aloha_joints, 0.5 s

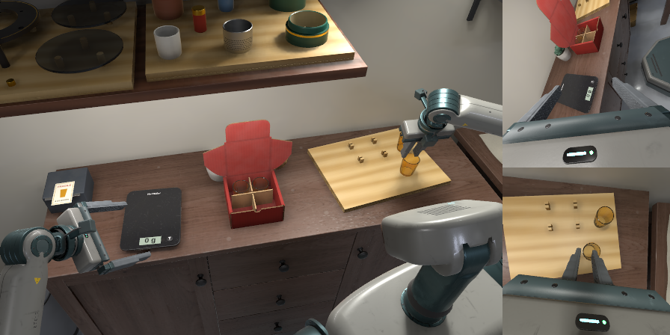R joints 107 77 -92 128 -98 97 71, 497 -459 119, 29 -19 -94, -39 -92 7, 27. L joints 42 77 -18 109 -63 75 -65, 544 383 180, 34 -67 -66, -92 -10 -38, 128. Torso joints 549. Base. Camera -77 363 961, 63 -30 -72, -44 -90 -1
[0.730, 1.344, -0.323, 1.899, -1.105, 1.316, -1.142, 1.00, 1.871, 1.349, -1.601, 2.238, -1.712, 1.698, 1.246, 0.21, 0.549, 0.000, 0.000, 0.000]

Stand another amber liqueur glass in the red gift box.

[0.730, 1.344, -0.323, 1.898, -1.105, 1.316, -1.142, 1.00, 1.845, 1.346, -1.613, 2.237, -1.739, 1.672, 1.252, 0.21, 0.549, 0.000, 0.000, 0.000]
